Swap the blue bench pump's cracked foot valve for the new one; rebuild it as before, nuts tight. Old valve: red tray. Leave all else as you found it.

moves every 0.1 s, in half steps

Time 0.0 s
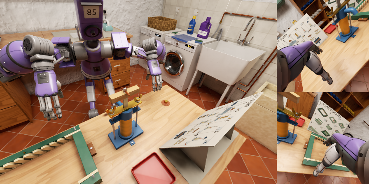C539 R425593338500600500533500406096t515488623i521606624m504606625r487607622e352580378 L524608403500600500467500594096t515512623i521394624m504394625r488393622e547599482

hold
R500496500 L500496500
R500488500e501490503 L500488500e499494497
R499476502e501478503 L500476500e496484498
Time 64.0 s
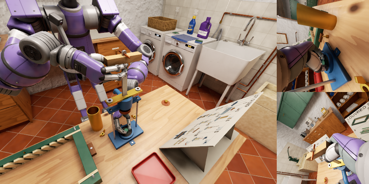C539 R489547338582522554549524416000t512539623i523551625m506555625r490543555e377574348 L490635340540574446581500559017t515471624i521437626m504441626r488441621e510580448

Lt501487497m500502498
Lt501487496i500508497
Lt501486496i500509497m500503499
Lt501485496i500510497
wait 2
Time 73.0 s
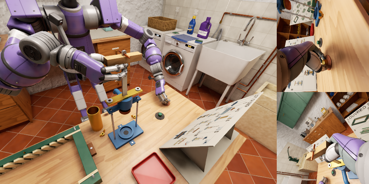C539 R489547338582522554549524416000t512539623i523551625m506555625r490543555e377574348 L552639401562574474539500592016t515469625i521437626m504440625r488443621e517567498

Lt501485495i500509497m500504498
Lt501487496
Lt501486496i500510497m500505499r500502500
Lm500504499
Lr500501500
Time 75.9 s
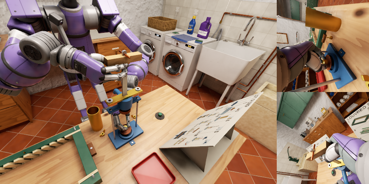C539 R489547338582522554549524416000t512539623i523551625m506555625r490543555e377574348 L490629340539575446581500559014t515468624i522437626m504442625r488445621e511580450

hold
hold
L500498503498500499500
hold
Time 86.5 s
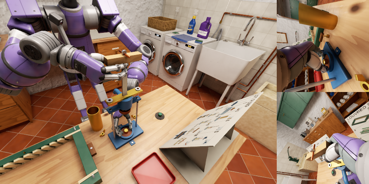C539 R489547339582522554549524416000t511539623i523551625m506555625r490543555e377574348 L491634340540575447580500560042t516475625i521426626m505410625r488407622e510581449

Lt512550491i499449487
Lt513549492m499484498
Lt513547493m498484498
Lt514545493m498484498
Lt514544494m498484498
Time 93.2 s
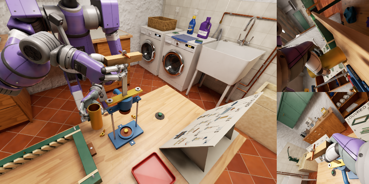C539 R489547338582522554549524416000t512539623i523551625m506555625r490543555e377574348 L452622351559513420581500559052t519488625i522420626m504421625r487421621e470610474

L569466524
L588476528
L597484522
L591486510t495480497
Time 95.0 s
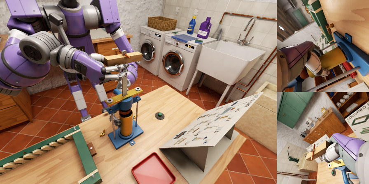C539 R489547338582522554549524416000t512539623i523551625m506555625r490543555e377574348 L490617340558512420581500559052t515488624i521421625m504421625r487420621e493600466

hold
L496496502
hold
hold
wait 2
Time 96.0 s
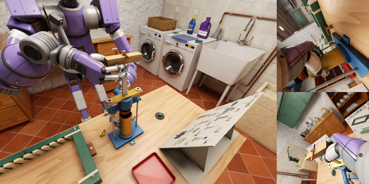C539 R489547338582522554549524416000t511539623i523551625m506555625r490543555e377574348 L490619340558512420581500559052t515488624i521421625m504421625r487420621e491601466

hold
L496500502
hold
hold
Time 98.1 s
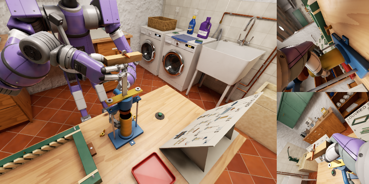C539 R489547338582522554549524416000t512539623i523551625m506555625r490543555e377574348 L489620340558512420581500559057t515491625i522418626m504418625r487418621e490602466

L499502502t500507500i500492500m500492500r500492500
Lm500492500r500492500
Lt500504500i499495500
hold
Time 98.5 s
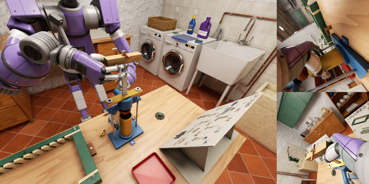C539 R489547338582522554549524416000t511539623i523551625m506555625r490543555e377574348 L489620340558512420581500559072t515497625i521410626m504410625r487409621e490602466

hold
hold
L490498515
L475498536
L464496558
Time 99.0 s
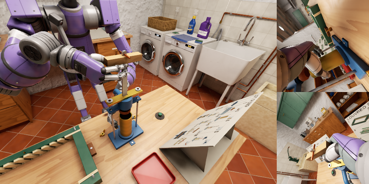C539 R489547338581522554549524416000t512539623i523551625m506555625r490543555e377574348 L487620343558512420581500559072t515497625i521410626m504410625r487409621e489603469

L460494567
L464488578502500501500
L474478592503500502500
R497496500 L490468593506498509500e531468581
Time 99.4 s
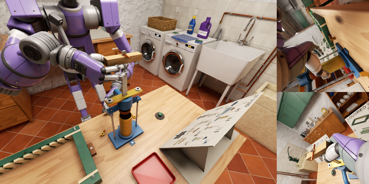C539 R489547338581522554549524416000t511539623i523551625m506555625r490543555e377574348 L480618359558514420581500559072t515497625i521410626m504410625r487409621e489602484

R499498502 L508460582506494519500e539458569
R499504502 L522458559504490535500
R497510500 L528462532503484554500
R497516500 L532466513504478564500
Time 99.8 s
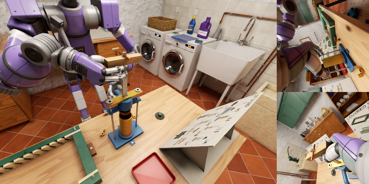C539 R489549338581522554549524416000t511539623i523551625m506555625r490543555e376575349 L484611372558532425575517564072t515497625i521410626m504410625r487409621e496594495

R497512500 L537464507504476567500
R499510502 L542460503503476571500
R499508502 L545462502503476568500
R497504500 L549460500505476570500
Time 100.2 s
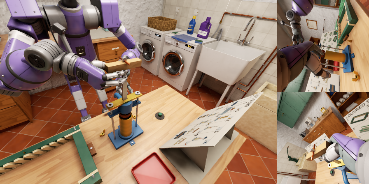C539 R489553338582522554549524416000t511539623i523551625m506555625r490543555e376577350 L492604373547560435547545576072t515497625i521410626m504410625r487409621e499591495

L549462500505478570500
R497494500 L549462500503478571500
L549464500503476568500
L550464502503476568500
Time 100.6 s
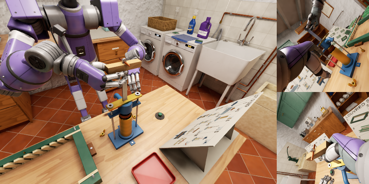C539 R489553338582522554549524416000t512539623i523551625m506555625r490543555e375577350 L501598374521579443507557582072t515497625i521410626m504410625r487409621e505587494

L550466502503476568500
L550466502503478568500
L552468503505478570500
L549470503504478567500
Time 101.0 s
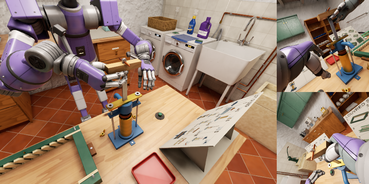C539 R489553338582522554549524416000t512539623i523551625m506555625r490543555e375577350 L510591374489584446467548581072t515497625i521410626m504410625r487409621e510582492

L548470502504478564500
L535478503504482550500
L518488503501492526500
hold
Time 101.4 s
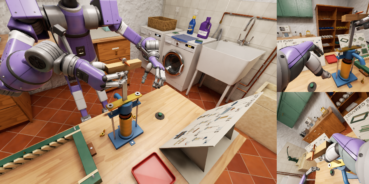C539 R489553338582522554549524416000t512539623i523551625m506555625r490543555e375577350 L517587374467577446444530577072t515497625i521410626m504410625r487409621e512579491

L497498500
L497498500
R499494502500502500500
hold
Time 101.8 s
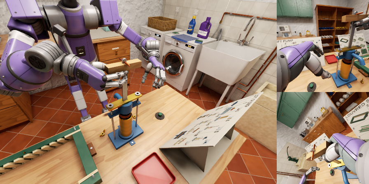C539 R489553338582522553548524416000t512539623i523551625m506555625r490543555e375577350 L517586374467577446444531577072t515497625i521410626m504410625r487409621e512579491

R498502503500502500500
R499510502
R499518502
R499518502
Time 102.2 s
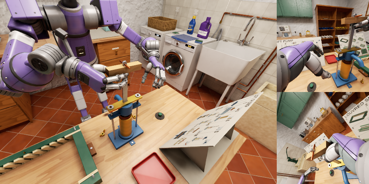C539 R490556338582522552548524415000t512539623i523551625m506555625r490543555e375578351 L517587374467577446444531577072t515497625i521410626m504410625r487409621e512579491

R497520500
R497518500
R497514500
R499512502
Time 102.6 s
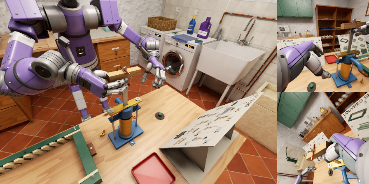C539 R490561338582522552548524415000t512539623i523551625m506555625r490543555e374581353 L517587374467577446444531577072t515497625i521410626m504410625r487409621e512579491

R499510502
R499510502
R497504500
R497504500
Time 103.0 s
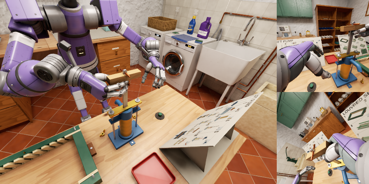C539 R490563339582521552548523415000t512539623i523551625m506555625r490543555e373582354 L517586374467577446444531577072t515497625i521410626m504410625r487409621e512579491

hold
hold
R499512502491494496500
R499520502479488488500
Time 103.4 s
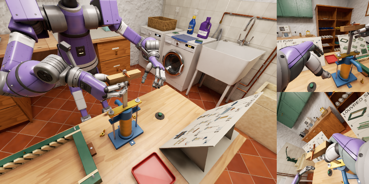C539 R489564339582522553549521416000t513539624i523551625m506555625r490543555e373582354 L517587374467577446444531577072t515497625i521410626m504410625r487409621e512579491

R497524500473484483500e479506502
R498526499474486484500t517541473m499476484e482502502
R497540498483490490500
R497554500t516542473m499478485
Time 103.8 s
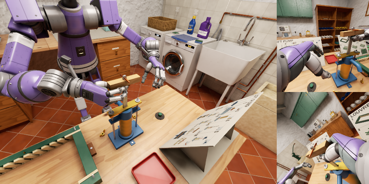C539 R489569339579522557558502419000t515538624i524552625m505553624r490543555e369583355 L516586374467577446444531577072t515497625i521410626m504410625r487409621e512579491

R497562500498500499500
R499554502m499479486
R500532500
R500512500
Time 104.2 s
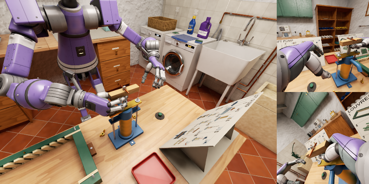C539 R489581339579522557558500419000t517538624i524552625m506553624r490543555e368587358 L516587374467577446444531577072t515497625i521410626m504410625r487409621e512580491

hold
R499498502
R499498502t511533483i496483492m499484490 L498504499
Rt504512496i498494498m500494497 L492524497506504502500
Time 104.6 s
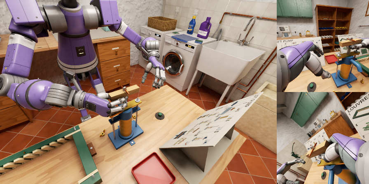C539 R489582339579522557558500419000t517538624i522553625m506553624r490543555e369587358 L516587374467577445444531577072t515497625i521410626m504410625r487409621e512580491

Rt500499500i501500500m500501500 L485546497513510502500
Rt500499500i502501500 L482560494518512503500
R497498498t500499500i501501500m500501500 L480564493519514504500
R479498485t501498499i500502499m500502499 L480566493519514504500
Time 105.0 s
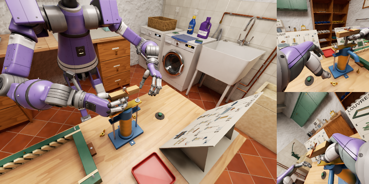C539 R489582339579522557558500419005t517536624i523555626m506555625r490543555e368587358 L513598373461582457450521584072t515497625i521410626m504410625r487409621e512581488

R459498471t500495499i500506499m500505499r500499502 L480566493519514504500
R447498465t499489500i501514500m500512501r500499505 L479566492520514502500
R440500460t498488500i501518499m500514501r500499505 L479566492520514502500
R429504455i500513499m500510501r500499505 L480560493518514503500
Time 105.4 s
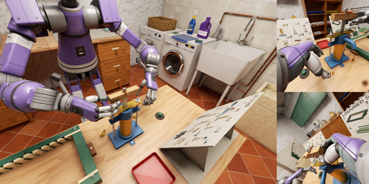C539 R479581332579522557558500419027t516526624i524569625m506567625r490542560e361586358 L508612372456586473459507591072t515497625i521410626m504410625r487409621e512583481

R417508451497498500500t499496500i499504500r500499505 L483554496515512503500
R416522460495496504500i500498501r500499504 L490532497509508501500
R428534473491496509500i500497501r500499503
R453538491486494517500 L501500498
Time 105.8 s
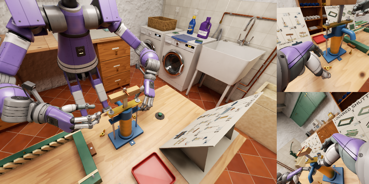C539 R463586324577527557560499420035t515522624i524572625m506571625r490541565e352585360 L506619372453586482465500594072t515497625i521410626m504410625r487409621e511584478

R473538503479490522500t500501500
R486542512474488526500
R491546516476488527500
R493550520475488529500e490480486
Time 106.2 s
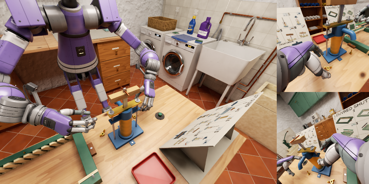C539 R458595326567548557566497425034t515522624i524571625m506571625r490540566e349581358 L506620372453587482464500593072t515497625i521410626m504410625r487409621e511584477

R494552523473488527500e492482487
R494552523474490526500
R495552524474490526500
R495554524475488529500
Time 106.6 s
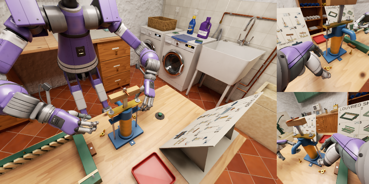C539 R456607330551570550572497430034t515522624i524571625m506571625r490540566e347579357 L506619372453587482464500593072t515497625i521410626m504410625r487409621e511585477

R497552522476488527500
R495548521475490524500
R495546521479490522500
R496528512487494515500
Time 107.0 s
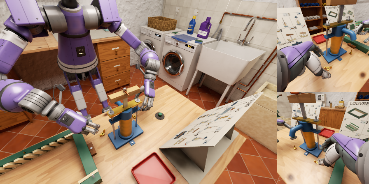C539 R455618334534585541577499436034t515522624i524571625m506571625r490540566e349579356 L506619372453587482464500593072t515497625i521410626m504410625r487409621e511585477

hold
hold
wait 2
R502500501
R503502500 L503502500
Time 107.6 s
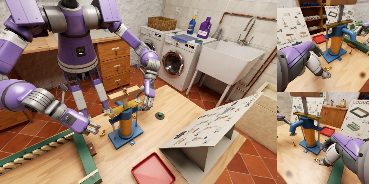C539 R455619335531587539578500437034t515522624i524571625m506571625r490540566e350579356 L506619372453587482464500593072t515497625i521410626m504410625r487409621e511585477

hold
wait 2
Li500499500m500501500
Lt500503500i499495500m500513497r500507499
Lt500509500i497490500m501534482r501531490
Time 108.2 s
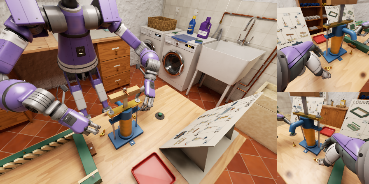C539 R455619334531587539578500437034t515522624i524571625m506571625r490540566e350579356 L506620372453587482464500593072t515498625i521408626m504414625r487411621e511585477

Lt500513499i495487498m502540463r502548467
Lt500511498i496491498m502530460r502538451
Lm501512473
Lr501503482
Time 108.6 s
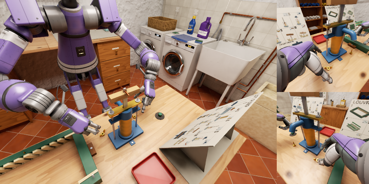C539 R455619334531587539578500437034t515522624i524571625m506571625r490540566e350579356 L506620372453587482464500593071t515511623i516394624m506456581r490460574e511585477

Lm500501494r500501493
Lm500500496r500500496
Lr500499497
hold
hold
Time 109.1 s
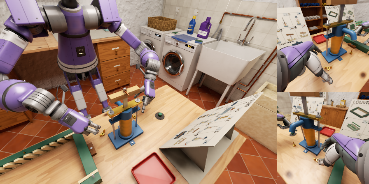C539 R455619334531587539578500437034t515522624i524571625m506571625r490540566e350579356 L506620372453587482464500593072t515512623i516395624m506457575r490460566e511585477

Rt500498501i500503501m500499500
Rt500490502i498513502m499487492
Rt500478502i496524501m499476475
Rt500471499i494527498m500478461
Rt500477497i494520496m501487465
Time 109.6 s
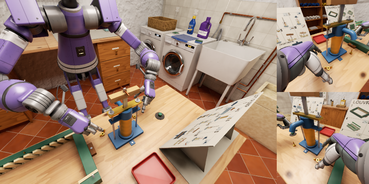C539 R455619334531587539578500437056t515501626i520596627m505547598r490540566e350579356 L506620372453587482464500593072t515512623i516395624m506457575r490460566e511585477

Rt500487497i495510497m501496480
Rm501498492
Rm500500495
Rm500501496
